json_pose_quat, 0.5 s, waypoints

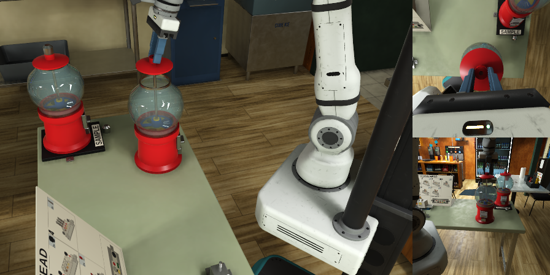R 547 141 1206, 14 22 -96, 86 -51 0, 27. Base. Camera -128 906 1685, 44 -67 -60, -82 -57 4
{"arm": {"position": [0.547, 0.141, 1.206], "rotation": [0.064, -0.861, -0.491, -0.116], "gripper": 0.027}, "base": [0.000, 0.000, 0.000]}

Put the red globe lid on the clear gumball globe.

{"arm": {"position": [0.546, 0.140, 1.192], "gripper": 0.000}}
